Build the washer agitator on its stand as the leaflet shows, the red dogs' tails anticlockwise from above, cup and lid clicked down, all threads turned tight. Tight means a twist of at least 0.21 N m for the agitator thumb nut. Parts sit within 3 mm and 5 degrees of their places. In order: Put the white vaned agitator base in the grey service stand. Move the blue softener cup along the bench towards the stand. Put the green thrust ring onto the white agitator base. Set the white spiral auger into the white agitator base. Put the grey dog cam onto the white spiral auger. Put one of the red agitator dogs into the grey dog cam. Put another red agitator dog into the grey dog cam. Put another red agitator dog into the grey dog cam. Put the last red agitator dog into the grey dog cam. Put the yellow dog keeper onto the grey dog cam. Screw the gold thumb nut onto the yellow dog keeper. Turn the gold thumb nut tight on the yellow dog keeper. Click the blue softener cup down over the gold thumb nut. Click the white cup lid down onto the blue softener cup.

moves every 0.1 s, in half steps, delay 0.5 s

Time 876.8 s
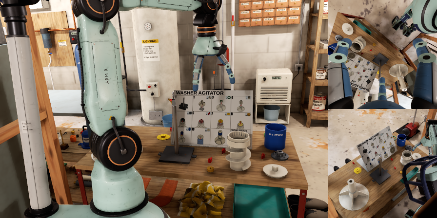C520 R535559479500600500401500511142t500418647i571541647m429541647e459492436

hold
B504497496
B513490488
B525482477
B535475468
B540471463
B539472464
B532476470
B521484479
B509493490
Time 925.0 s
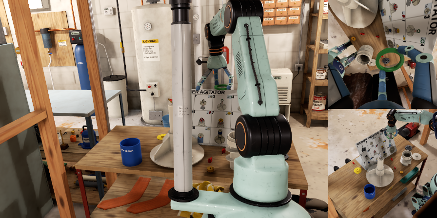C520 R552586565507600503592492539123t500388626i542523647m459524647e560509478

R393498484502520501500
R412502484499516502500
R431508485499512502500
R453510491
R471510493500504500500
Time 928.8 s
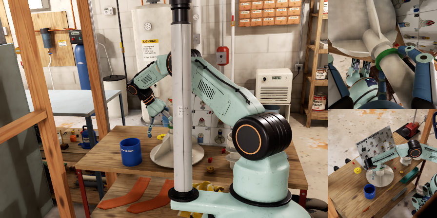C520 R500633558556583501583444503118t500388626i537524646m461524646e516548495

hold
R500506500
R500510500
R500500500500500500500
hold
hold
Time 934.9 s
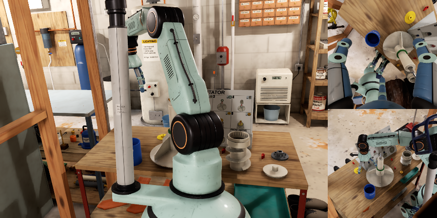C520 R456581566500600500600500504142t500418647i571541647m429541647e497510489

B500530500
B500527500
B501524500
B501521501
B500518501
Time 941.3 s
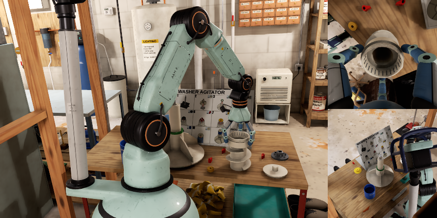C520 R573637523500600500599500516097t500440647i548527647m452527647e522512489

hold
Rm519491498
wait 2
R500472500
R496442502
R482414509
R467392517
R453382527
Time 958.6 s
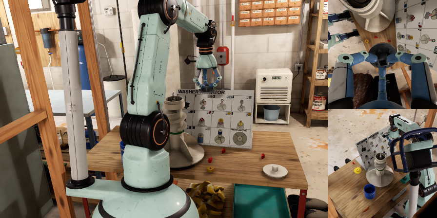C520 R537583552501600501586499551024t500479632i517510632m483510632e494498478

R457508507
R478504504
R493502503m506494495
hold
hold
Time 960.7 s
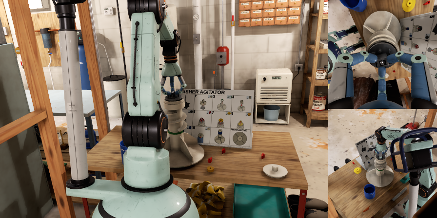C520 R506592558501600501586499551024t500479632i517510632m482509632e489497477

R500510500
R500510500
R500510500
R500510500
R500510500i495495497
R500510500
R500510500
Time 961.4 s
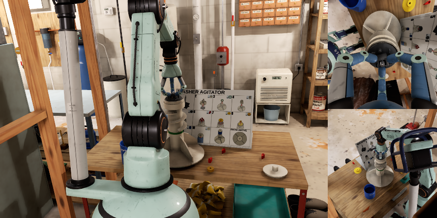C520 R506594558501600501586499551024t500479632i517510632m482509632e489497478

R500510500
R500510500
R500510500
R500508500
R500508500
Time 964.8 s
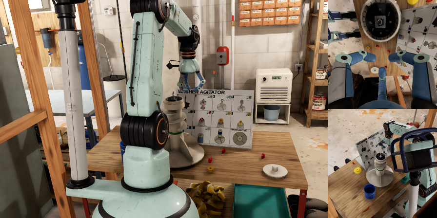C520 R531591552499600502567499574032t500476632i521512632m479512632e494498478

R550622519501450498500
R542622521501452498500
R537620517501454498500
R534616513501460498500
R528600509501468498500
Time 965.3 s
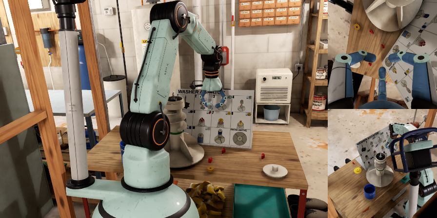C520 R552618554499600500525500597032t500476632i521512632m479512632e509510494

R519584503501476498500
R513564499501482498500
R507546500501488498500
R503528499501494498500
hold
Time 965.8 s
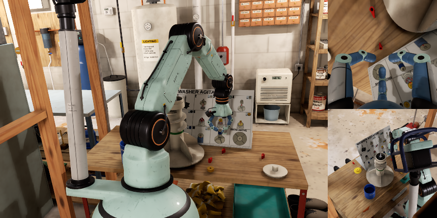C520 R563649558499600500485500599032t500476632i521512632m479512632e522528508

R498502499
hold
hold
hold
hold
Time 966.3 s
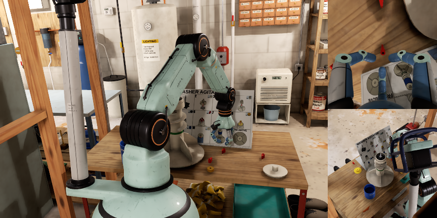C520 R565660558500600500475500597032t500476632i521512632m479512632e526535512

hold
R500522500504486498500t500501500i499499500m501500500
R498544499509476497500t500503499i496498498m504498498
R499546502508482498500t500501500i499500500m501500500
R499536502t500502500i497498499m503498499
R500524500t500499501i500500501m500500501
R500508500501500498500t500502499i497498499m503498499
Rt500500501i500500501m500500501
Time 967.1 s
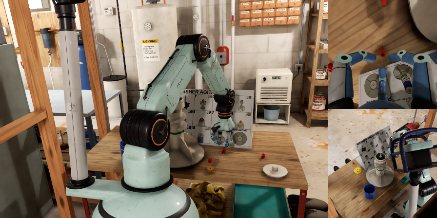C520 R565665558501600504466497594030t500477632i520511632m480512632e526537512

Rt500503499i497498499m503498499
Rt500500501i500500501m500500501
Rt500504501i497498501m503498501
Rt500504501i497498501m503498501
Rt500505500i496498500
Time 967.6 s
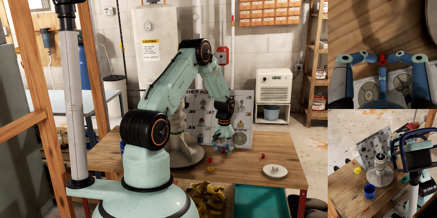C520 R565670558501600505464496593025t500479632i517510631m483510631e528540514

Rt500505500i496498500m504498500
Rt500501499i498499499m502499499
Rt500502499i496498498m504498498
Rt500500499i499499499m501499499
Rt500502499i498499499m502499499
hold
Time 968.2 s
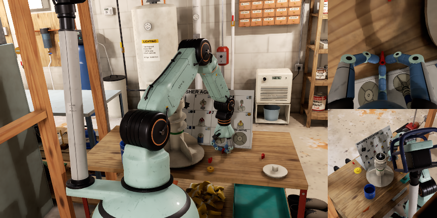C520 R565670558501600505464496593014t500485633i513507632m487508632e527539514

hold
hold
R500474500
R497444501m502499499
R484416502500498500500
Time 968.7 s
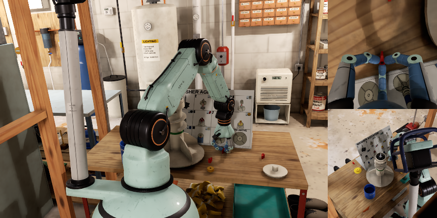C520 R565670558501600505464496593011t500486632i511507632m488507632e527539514

R470398502
R460388502500496500500i498498499
R455384503499494502500i497498499
R457378503499494502500
R459376504499494502500t500502499m502499499
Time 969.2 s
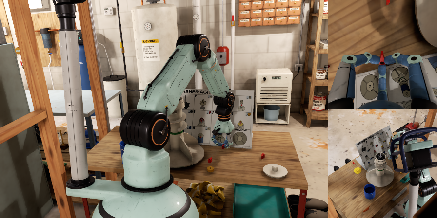C520 R563659558502600506463495593011t500486632i511507632m488507632e524532510

R460378502499494502500
R460380502499494502500
R453380502499494502500i498498498
R446386502499492502500
R430394501498492499500
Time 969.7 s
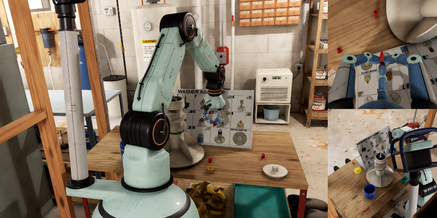C520 R552626559501600506459495591011t500486632i511506632m488507632e510512498

R415408501498494499500
R398430502499494502500
R389452500
R393474501499496502500
R403492500499496502500
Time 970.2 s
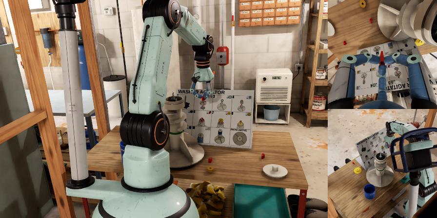C520 R537594559502600506453496588011t500486632i511506632m488507632e497501484

R422504501
R440512501501498503500
R464516500
R486518500
hold
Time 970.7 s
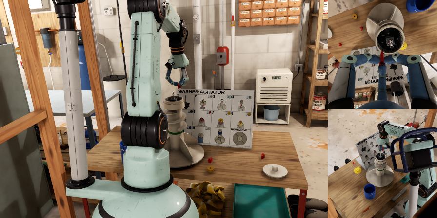C520 R509582559502600506449496586011t500486632i511506632m488507632e488496474

R500504500
hold
hold
hold
hold
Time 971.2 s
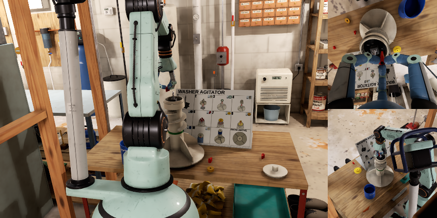C520 R500586559501600506449495586011t500486632i511506632m488507632e487496474

hold
R500518500497500501500
R500534500494500501500
R501540503
R499538502
R498528499
R501518498
R502514501
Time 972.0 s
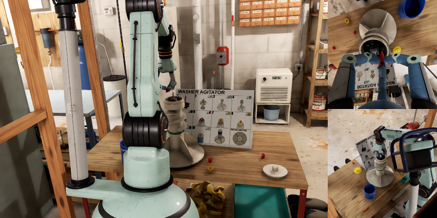C520 R500589559500600504448496586011t500486632i511506632m488507632e488497476

R500510500
hold
R500502500
hold
R500500500
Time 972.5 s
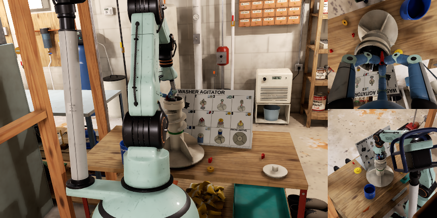C520 R500597559500600503448497586011t500486632i511506632m488507632e488498479

Rt500501499
Rt500501500i499499500m501500500
Rt500499500i501501500m499501500
Rt500497500i503502500m497502500
Rt500495500i504503500m495502500
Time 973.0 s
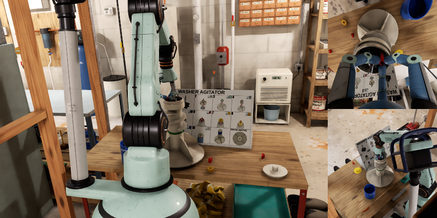C520 R500598559500600503448497586011t500486632i511506632m488507632e488498479

Rm496502500
Ri504502500
hold
R500496500i502501500
R500478500m499501501
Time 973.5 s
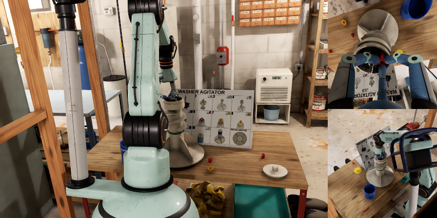C520 R500598559500600503448497586016t500483632i513508632m486508632e488498479

R501460498
R508458496
R521466490
R549470477
R578476466
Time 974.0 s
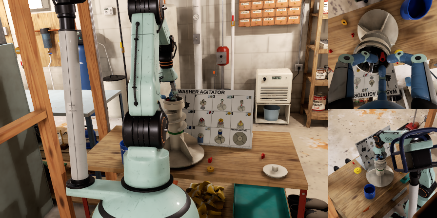C520 R500596559500600503449497586023t500480632i517510632m483509632e488497478

R604486456500502500500
R618500456498504499500
R621520463498504499500
R620540472498504499500
R617560480498504499500
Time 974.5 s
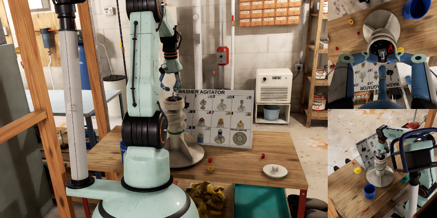C520 R511586554500600504449497586024t500480632i517510632m483510633e488496473

R610574487498504499500
R605584493498504496500
R602590496498504496500
R600596497499504497500
R598596498499504497500
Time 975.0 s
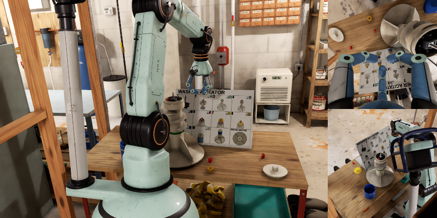C520 R543594545499600503452497587024t500480632i517510632m483510633e497498478

R598594498499504497500
R598596498498504499500
R597596495
R595594491501504498500
R587590488
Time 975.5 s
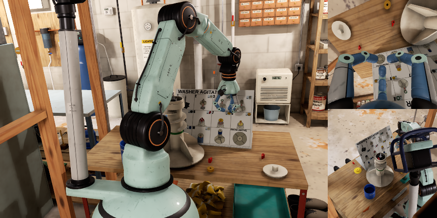C520 R571618543499600501455499589024t500480632i517510632m483510633e516511491

R575586488499502497500
R554578491499502497500
R535568494
R518552498
R507536500501502498500
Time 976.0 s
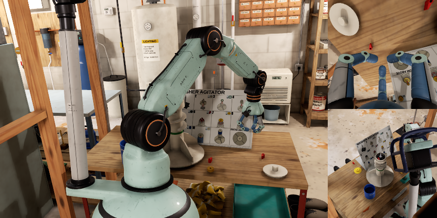C520 R600645541499600500458499591024t500480632i517510632m483510633e538533499

R502518501
R500506500
hold
hold
hold
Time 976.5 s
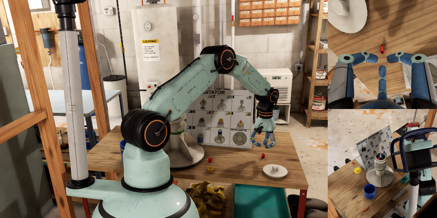C520 R607659539499600500459500591024t500480632i517510632m483510633e547546501

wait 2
R500522500500496500500
R500544500500492500500
R499546502500494500500
R499538502
R500522500
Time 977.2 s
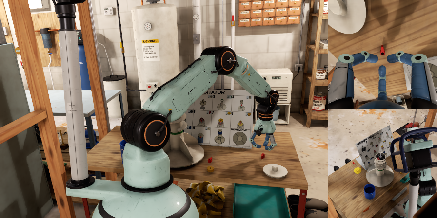C520 R607660539500600500459500591024t500480632i517510632m483510633e547547501

R500508500
hold
hold
Rt500505500i496498500m504497500
hold
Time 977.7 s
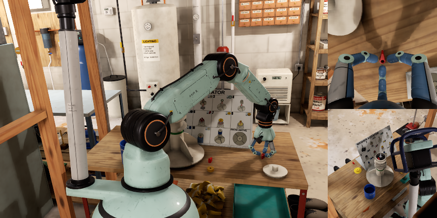C520 R607670539500600500456500590024t500480632i517510632m483510633e549553502

Ri496498500m505497499
Rt500499500i500499500m501500499
Rt500501499i497498498m503498498
Rt500502500i498498500m502499500
Rt500501499i498499499m502499499
Rt500501499i498499499m503499499
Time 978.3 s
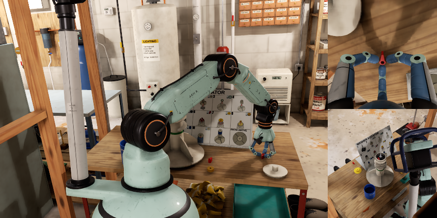C520 R607670539500600500456500590015t500485632i514508632m486507633e549553502

Rt500502499i497498498m503498498
hold
Rm502499499
hold
hold
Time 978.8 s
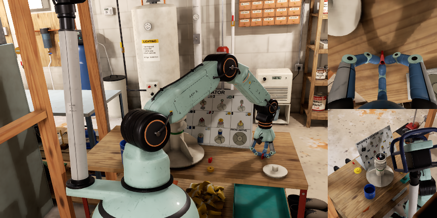C520 R607670539500600500456500590011t500486631i512507632m489506631e549553502

R500474500
R494444501500504500500
R478416507500514500500
R458400513500524500500
R440398522499532502500
R426400532499538502500
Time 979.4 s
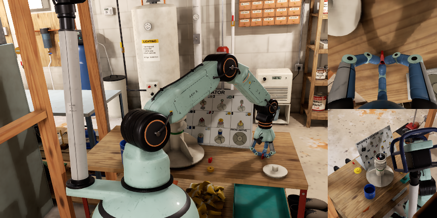C520 R607669539500600500456500590010t500486632i512507631m489506631e549552502

R422404537499540502500
R418404539499544502500
R416408540499546502500
R412410538499548502500
R406414533499550502500
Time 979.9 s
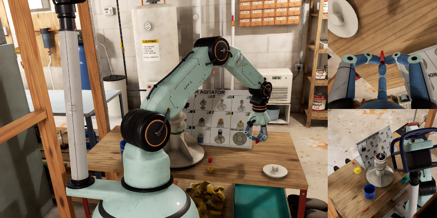C520 R596645543500600501475499597010t500486632i512507631m489506631e536531500

R401420530499550502500
R397424525499550502500
R392430522499550502500
R387434518499548502500
R386438515501546503500
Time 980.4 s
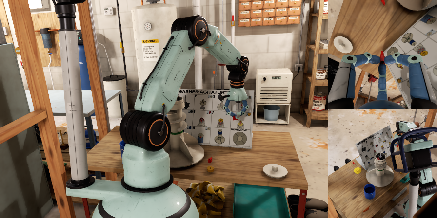C520 R573619554501600501518499598010t500486632i512507631m489506631e517515497

R385440514501544503500
R386446513499540502500
R391454512499534502500
R404460510499528502500
R421470507499520502500
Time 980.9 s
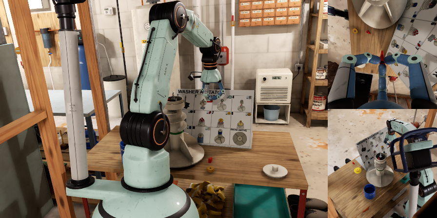C520 R543599560501600500561499580010t500486632i512507631m489506631e500504488

R439482505501514503500
R464498503501508503500
R484508502499504502500
R494508501
hold
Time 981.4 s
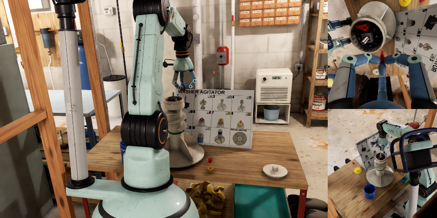C520 R514586563501600500583499556010t500486632i512507631m489506631e490499482

hold
hold
hold
hold
hold
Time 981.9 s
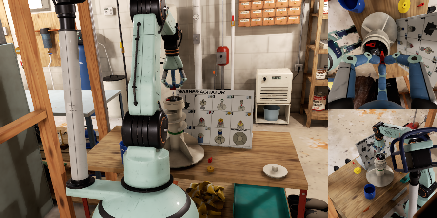C520 R507586563500600500586500551010t500486632i512507631m489506631e489499481

R500518500500502500500m501498500
R502536501498504499500
R502542501
R500538500
R501528498
R500518500
R500514500
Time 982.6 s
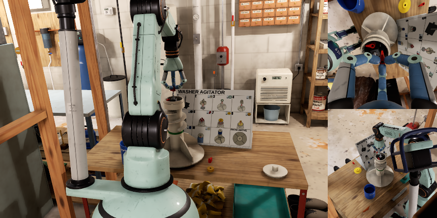C520 R508590563500600499587500550010t500486632i512507631m489506632e490499483

R500512500
hold
hold
hold
Rt500501499i499499499m501500499
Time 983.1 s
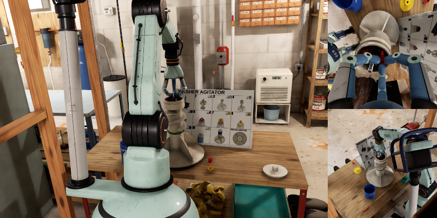C520 R508597563501600499587500550010t500486632i512507631m489505632e490500485

Rt500501500i499500500m501500500
Rt500498500i502501500m498501500
Rt500496500i503502500m497501500
Rm497501500
Rt500498500m497502500
hold
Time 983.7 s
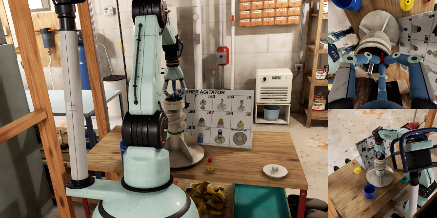C520 R508598563501600499587500550011t500486632i512507632m489506632e490501485

Ri501501501
R500488500t500500501
R500466500
R500448500m500501500
R500440500
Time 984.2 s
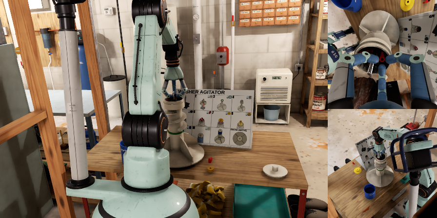C520 R508598563501600499587500550018t500482632i514508632m485508632e490501485

R500446500
R500456500
R500472500
hold
hold
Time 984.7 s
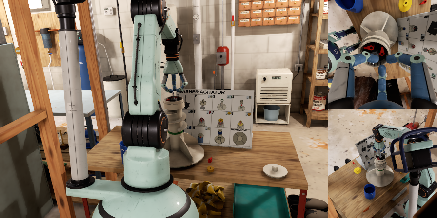C520 R508588563501600499587500550019t500482633i515509632m485509632e490499482

hold
B500502500
B500507500
B499515500
B499522500
